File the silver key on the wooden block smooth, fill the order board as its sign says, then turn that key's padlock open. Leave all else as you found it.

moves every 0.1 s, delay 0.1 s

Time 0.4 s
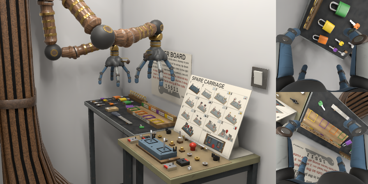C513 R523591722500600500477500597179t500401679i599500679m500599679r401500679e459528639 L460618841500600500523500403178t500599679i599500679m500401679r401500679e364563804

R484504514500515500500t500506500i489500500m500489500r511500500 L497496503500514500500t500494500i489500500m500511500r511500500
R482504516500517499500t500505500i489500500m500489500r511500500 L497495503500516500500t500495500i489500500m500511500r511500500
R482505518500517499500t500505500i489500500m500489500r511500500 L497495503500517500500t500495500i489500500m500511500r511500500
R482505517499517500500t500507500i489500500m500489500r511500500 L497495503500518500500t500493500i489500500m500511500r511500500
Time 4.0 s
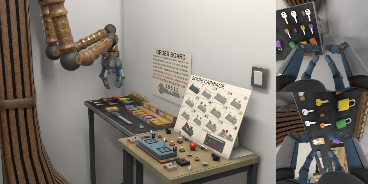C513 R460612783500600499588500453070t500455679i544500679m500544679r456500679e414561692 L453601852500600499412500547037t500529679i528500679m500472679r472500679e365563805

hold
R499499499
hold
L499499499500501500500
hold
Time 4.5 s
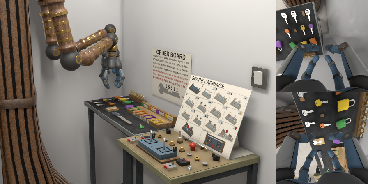C513 R460612784500600500588500453070t500455679i544500679m500544679r456500679e414561692 L453601852500600499412500547037t500529679i528500679m500472679r472500679e365563805

R499499498
hold
R499499498
hold
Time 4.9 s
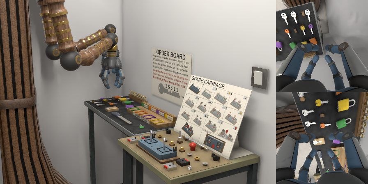C513 R460612783500600500588500453070t500455679i544500679m500544679r456500679e413561692 L453601852500600499412500548037t500529679i528500679m500472679r472500679e365563805

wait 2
B500495501
B500487503
B500478506
L500498495501500500500 B499470508
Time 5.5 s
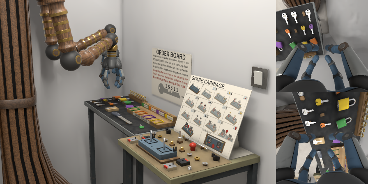C513 R460612782500600499589500453070t500455679i544500679m500544679r456500679e414561690 L453602851500600499412501547037t500529679i528500679m500472679r472500679e366563803

B499462509
B499454511
B500448513
B500444514
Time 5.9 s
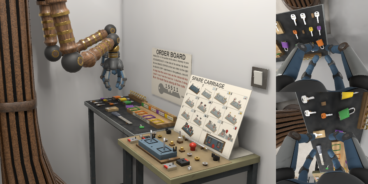C513 R464612767500600500590500456070t500455679i544500679m500544679r456500679e421561671 L455601835500600500410500544037t500529679i528500679m500472679r472500679e369563782

B500440515
B499436516
B499433516
B500433516
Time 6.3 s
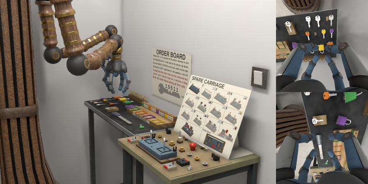C513 R471612746500600499592500461070t500455679i544500679m500544679r456500679e433561648 L458602814500600500408500540037t500529679i528500679m500472679r472500679e375563756

B500433517
B499434517
B499436516
B500440514
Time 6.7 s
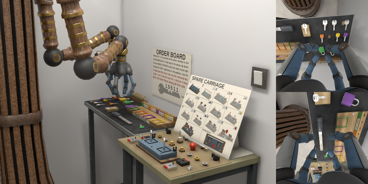C513 R479612723500600500594500465070t500455679i544500679m500544679r456500679e446561624 L463601790500600500406500535037t500529679i528500679m500472679r472500679e383563730

L499499500 B500445513
B499450513
B499457511
B500464509
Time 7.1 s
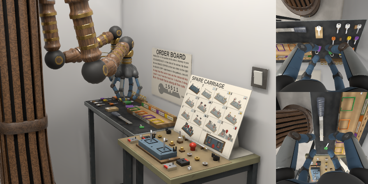C513 R485612707500600500595500469070t500455679i544500679m500544679r456500679e454561610 L467601774500600500405500532037t500529679i528500679m500472679r472500679e388563713

B500472507
R498500501 B499480505
B499488503
hold
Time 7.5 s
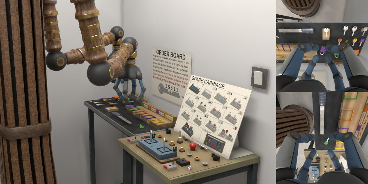C513 R490612698500600500596500471070t500455679i544500679m500544679r456500679e461561600 L470601764500600500404500530037t500529679i528500679m500472679r472500679e392563702

hold
hold
hold
hold
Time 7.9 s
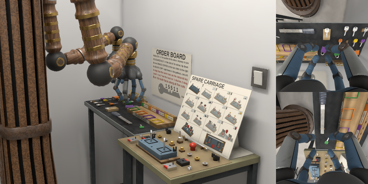C513 R489612698500600500596500471070t500455679i544500679m500544679r456500679e461561599 L469601764500600500404500529037t500529679i528500679m500472679r472500679e392563701

hold
L497499504
L492499513
L486499525
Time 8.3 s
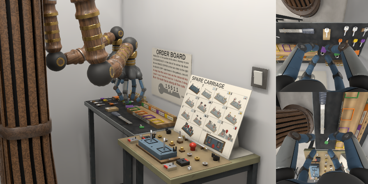C513 R489612697500600500596500471070t500455679i544500679m500544679r456500679e461561599 L469601765500600500404500529037t500529679i528500679m500472679r472500679e393563701

L481499535
L478499542
L476498544
L477498542501501500500
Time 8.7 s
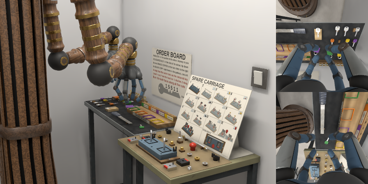C513 R489612697500600500596500471070t500455679i544500679m500544679r456500679e461561599 L462601779500600499404500530037t500529679i528500679m500472679r472500679e396562705

L480498537
L485498527
L490498517
L495499507
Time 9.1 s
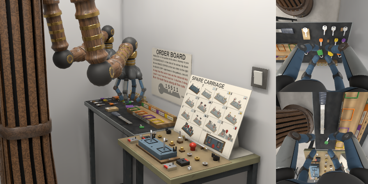C513 R489612698500600500596500471070t500455679i544500679m500544679r456500679e461561599 L453601797501600499405501531037t500529679i528500679m500472679r472500679e400561712

hold
hold
hold
hold
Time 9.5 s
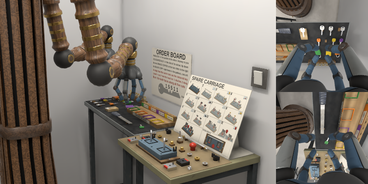C513 R489612697500600500596500471070t500455679i544500679m500544679r456500679e461561599 L452601798500600500405500530037t500529679i528500679m500472679r472500679e400561712

hold
L499498497
hold
hold
hold
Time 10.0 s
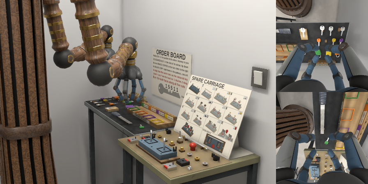C513 R489612697500600500596500471070t500455679i544500679m500544679r456500679e461561599 L452601798500600500405500530037t500529679i528500679m500472679r472500679e400561712

R496499505
R492499513
R486500524
R482500533
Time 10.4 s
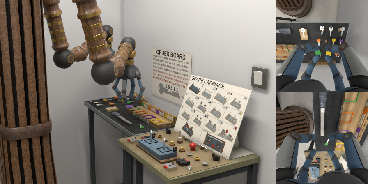C513 R486612704500600499596500471070t500455679i544500679m500545679r455500679e468559603 L452601797500600500405500530037t500529679i528500679m500472679r472500679e400561712

R479499538
R477499541501501501500e527484536
R477499541e522483537
R478499538e514484536
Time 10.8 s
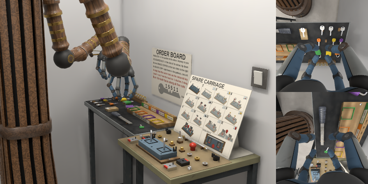C513 R478612719500600498595499470070t500455679i544500679m500545679r455500679e478554614 L452601798500600500405500530037t500529679i528500679m500472679r472500679e400561712

R483499529502500500500e507488528
R489498519e504492518
R494498508502500501500e502496508
hold
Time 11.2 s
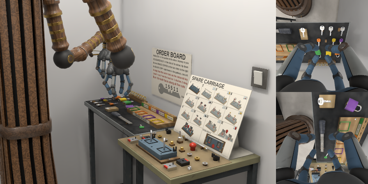C513 R472612732500600499595499470070t500455679i544500679m500545679r455500679e482548628 L452601798500600500405500530037t500529679i528500679m500472679r472500679e400561712

hold
hold
R499500499
hold
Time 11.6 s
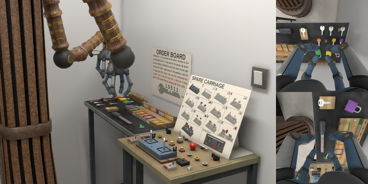C513 R471612731500600500595500470070t500455679i544500679m500545679r455500679e482548628 L452601797500600500405500530037t500529679i528500679m500472679r472500679e400561712

hold
R499503499
R499508500
R498515502
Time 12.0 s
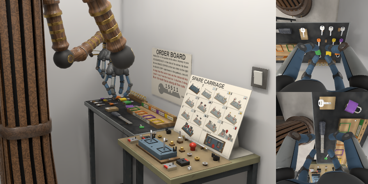C513 R471614732500600500595500470070t500455679i544500679m500545679r455500679e482548628 L452601798500600500405500530037t500529679i528500679m500472679r472500679e400561712

R497521505
R497525506
R497525506
R498519504
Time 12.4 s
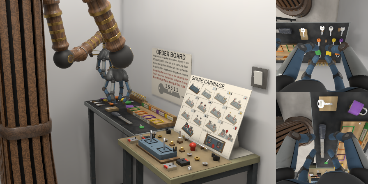C513 R470625735500600499595500470070t500455679i544500679m500545679r455500679e480548631 L452601798500600500405500530037t500529679i528500679m500472679r472500679e400561712

R498512502
R499506500
hold
hold
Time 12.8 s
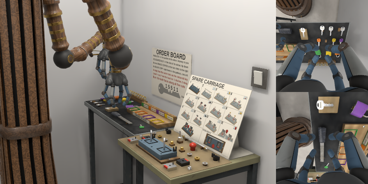C513 R470629736500600500595500470070t500455679i544500679m500545679r455500679e480547632 L452601797500600500405500530037t500529679i528500679m500472679r472500679e400561712

hold
hold
R500504499
R500509499
R499515499e501497506
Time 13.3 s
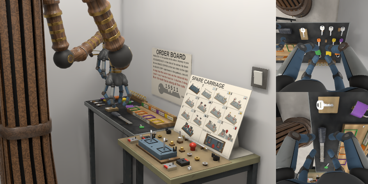C513 R470630736500600500595500470070t500455679i544500679m500545679r455500679e479547632 L452601797500600500405500530037t500529679i528500679m500472679r472500679e400561712

R499520499500501500500e501497506
R500523498e498498506
R500522498e497498506
R499517498
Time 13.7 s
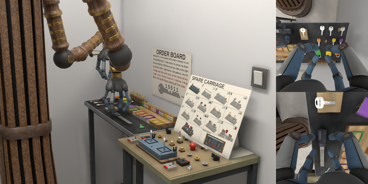C513 R470638736500600499595500469070t500455679i544500679m500545679r455500679e479547634 L452601797500600500405500530037t500529679i528500679m500472679r472500679e400561712

R499512498
R499507498
R499504499
hold
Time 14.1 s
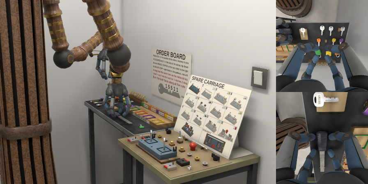C513 R470644736500600500595500469070t500455679i544500679m500545679r455500679e478546636 L452601797500600500405500530037t500529679i528500679m500472679r472500679e400561712

hold
Rt500502500i497500500m500497500r503500500
Rt500505500i495500500m500495500r505500500
Ri495500500m500495500r505500500
Rt500504500i495500500m500494500r505500500
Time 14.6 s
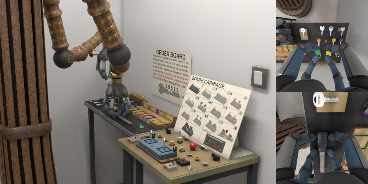C513 R470645736500600500595500469062t500459679i541500679m500541679r459500679e478546635 L452601797500600500405500530037t500529679i528500679m500472679r472500679e400561712

Rt500504500i495500500m500494500r505500500
Rt500504500i495500500m500494500r505500500
Rt500504500i495500500m500494500r505500500
Rt500499500i499500500m500494500r506500500
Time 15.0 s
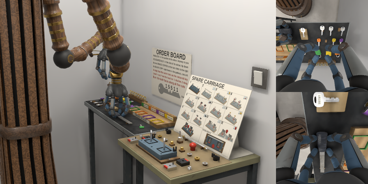C513 R470645736500600500595500469053t500463679i537500679m500535679r465500679e478546635 L452601797500600500405500530037t500529679i528500679m500472679r472500679e400561712

Rt500499500m500494500r506500500
Rm500499499r506500500
Rt500506498i491500497m500493497r506500497
Rt500514495i480500492m500481491r518501491
Rt500521491i470499485m499471485r527500484
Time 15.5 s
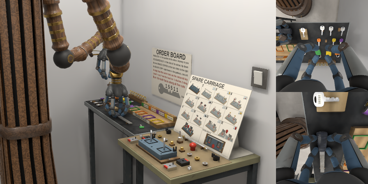C513 R470645736500600500595500469049t500464678i535501679m501532679r469499679e478546636 L452601797500600500405500530037t500529679i528500679m500472679r472500679e400561712

Rt500520491i471498485m498470484r528502484
Rt500518491i474494486m495474485r525505486
Ri478489488m493477487r521510488
Ri481486490m491478488r519513489
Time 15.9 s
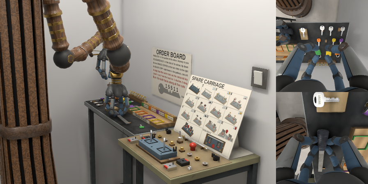C513 R470645736500600500595500469036t500469677i526508675m505525676r476492675e478546635 L452601798500600500405500530037t500529679i528500679m500472679r472500679e400561712

Ri481484490r520515489
hold
R500498499i481482489m490478487r520517488
R500495499i481480489m489478487r520518488
R500492498
R500486498t500516491i481478489m488478487r520519488
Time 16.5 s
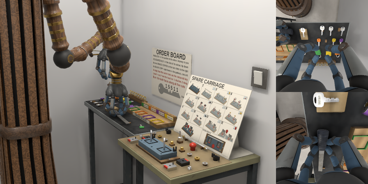C513 R470644736500600500595500469036t500469677i526508675m505525676r476493675e478547635 L452601798500600500405500530037t500529679i528500679m500472679r472500679e400561712

R500481498i481477489m487478487r520520488
R501479497500498499500r520521487 L500502494
R501481494500495499500 L500507488
R502485490499490500500m486478487r520522488 L500514480
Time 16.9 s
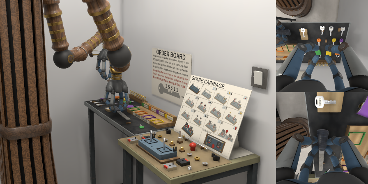C513 R470636735500600501596500471036t500469676i526507675m505525676r476494675e479548631 L452602796500600500405500530037t500529679i528500679m500472679r472500679e399561710

R503489487499486500500 L500519472
R504493484500484500500m484478487e508502488 L501524466
R505496482499482500500 L501528462500500499500
R506496482499482500500 L501529461
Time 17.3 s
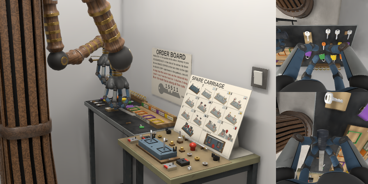C513 R471632730500600501600500493036t500469676i526507675m505525676r476494676e481550625 L453611784500600500405500530037t500529679i528500679m500472679r472500679e389563701

R505496482500482500500m483477486r520521487 L501529461
R505496482500481500500 L500526465500500499500
R505496482499481499500 L500522470
R506496482499482499500t501517491i482478489m482477485e508500488 L500516478
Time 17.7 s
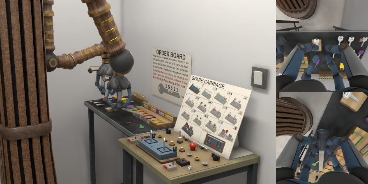C513 R474631722500600501598500522036t500469676i526507675m505525676r476494676e482552617 L453624768501600500405501530037t500529679i528500679m500472679r472500679e380563693

R505496482499482500500 L500510485
R506496482499481500500 L500504492
R505496482499481500500t501517491m481477485
R505496484499482500500
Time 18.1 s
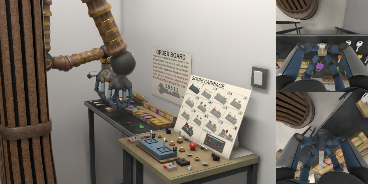C513 R477629715500600501587500549036t500469676i526507675m504525676r476494676e484553610 L453628763501600500405501530037t500529679i528500679m500472679r472500679e377563691

R504497486499482500500e512497490
R504498490500482500500e515495495
R505498495500481500500
R505498500500481500500
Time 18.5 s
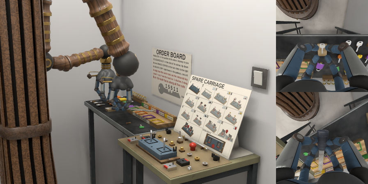C513 R479628710500600501570499571036t500469676i526507675m504525676r476493676e489551606 L453628763501600500405501530037t500529679i528500679m500472679r472500679e377563691

R503499503500482500500
R503499505500482500500
R503500505500481500500
R503499505501481500500
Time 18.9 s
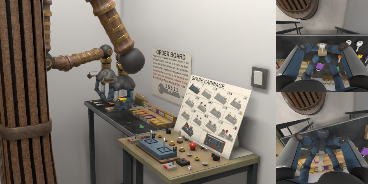C513 R480628712499600501547500588036t500469676i526507675m504525676r476493676e495548609 L453628763501600500405501530037t500529679i528500679m500472679r472500679e377563691

R504499505501482500500e516489508
R503499504501482500500e516489509
R503499504501481500500e514489508
R503500505501481500500e512490508
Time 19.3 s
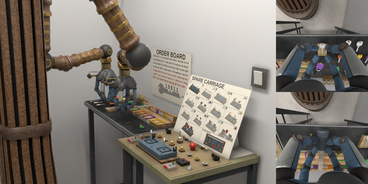C513 R482629715499600501520499598036t500469676i526507675m504525676r476493676e501543613 L453628763501600500405501530037t500529679i528500679m500472679r472500679e377563691

R503499505501482500500e512490508
R503499505501482500500
R504499504501481499500
R504499504501481500500
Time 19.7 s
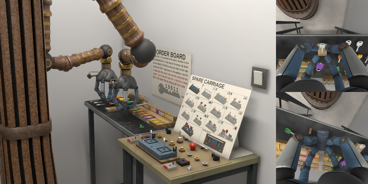C513 R483629717499600502495498600036t500469676i526507675m504525676r476493676e505540616 L453628763501600500405501530037t500529679i528500679m500472679r472500679e377563691

R503499505501482500500
R503500505501482500500
R503500504502481499500t501518490i483477490m481477486
R503499504502481499500e510488508
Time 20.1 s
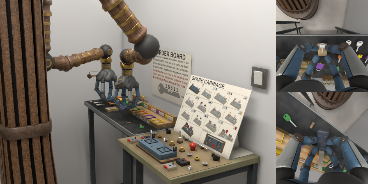C513 R485629720498600502467497594036t500469676i526507675m504525676r476493676e509536619 L453628763501600500405501530037t500529679i528500679m500472679r472500679e377563691

R503499505501482500500e510488510
R504499505501482500500e508489509
R503499505502481500500e507490508
R503499504502481500500
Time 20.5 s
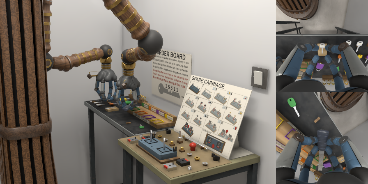C513 R486630723498600503441496581036t500470676i526508675m504525676r476494676e513531623 L453628763501600500405501530037t500529679i528500679m500472679r472500679e377563691

R503499504501482499500
R504499504501482499500
R503499505501482500500
R503499505501482500500
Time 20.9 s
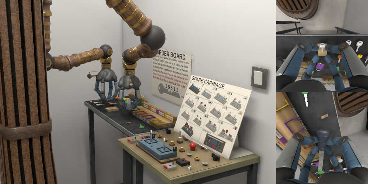C513 R488630725498600504421496561036t500470676i526508675m504525676r476494676e515527627 L453628763501600500405501530037t500529679i528500679m500472679r472500679e377562691

R503499505502481499500
R503500505502482499500
R501501507501484499500
R497504512501488500500
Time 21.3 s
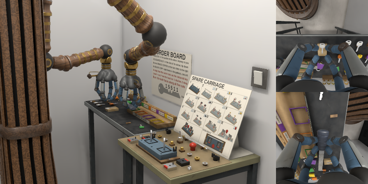C513 R490630729498600505406496533036t500470676i526508675m504525676r476494676e517523632 L453628763501600500405501530037t500529679i528500679m500472679r472500679e377562691

R493507516501492500500e491496521
R491509519e487498524
R489510519e484500523
R491508514501500500500
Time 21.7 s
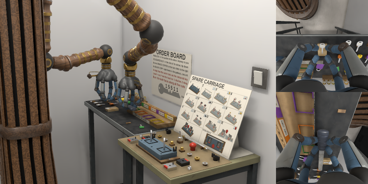C513 R487634735497600505403496523036t500470676i526508675m504525676r476494676e513522639 L453628763501600500405501530037t500529679i528500679m500472679r472500679e377563691

R495503508
R498501503
hold
hold
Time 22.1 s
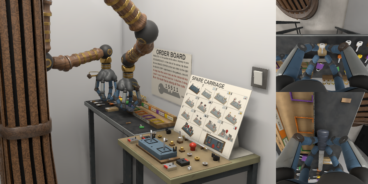C513 R485637740497600505403496523036t500470676i526508675m504525676r476494676e509522644 L453628763501600500405501530037t500529679i528500679m500472679r472500679e377563691

hold
hold
R493501500500500498500t501519489 L499501499t500499500i499500500m500501500r501500500
R488503500499500495500 L499502499t500494497i492500496m500508496r508500496
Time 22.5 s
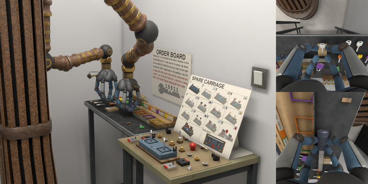C513 R485637740497600505403496523036t500470676i526508675m504525676r476494676e509522644 L453628763501600500405501530037t500529679i528500679m500472679r472500679e377563691

R485505500499500494500 L499504499t500498500i498500500m500502500r502500500
R487504500499501495500 L499507498t500496498i495500498m500505498r505500498
R492502499 L499509498t500491496i487500494m500512494r513500494
R497500499500500499500 L499509498t500501500i501500500m500499500r499500500
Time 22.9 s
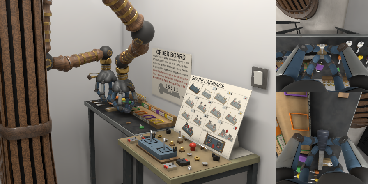C513 R479639741505600503403504524036t500470676i526508675m504525676r476494676e504523649 L453631763501600500405501530028t500525677i524500677m500476677r476500677e377563691

R500501498 L499509498t500496498i494500497m500506497r506500497
R499503498 L499508498t500505504i507500505m500493505r493500505
R499504499 L498505499500500501500t500500501i499500500m500500501r501500500
R499505499 L498503499t500495497i492500496m500508496r508500496
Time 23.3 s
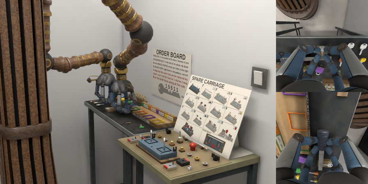C513 R479640741506600503403505524036t500470676i526508675m504525676r476494676e502523650 L453635763501600500405501530024t500523677i521500677m500479676r479500677e377563691

R499505499 Lt500501501i504500502m500497502r496500502
R499504498 Lt500503502
R500502498
hold
